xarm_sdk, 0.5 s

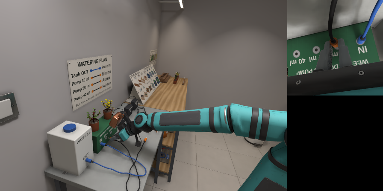R 559 -306 905, 73 -25 -63, 32 95 0, 13. Camera 435 368 1420, -4 -93 -35, -100 2 6
arm.set_servo_cartesian([559.1, -306.1, 904.7, 180.0, 50.6, 161.2])
arm.set_gripper_position(103)

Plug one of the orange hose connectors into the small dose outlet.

arm.set_servo_cartesian([566.7, -307.8, 905.1, 180.1, 51.0, 162.8])
arm.set_gripper_position(2)
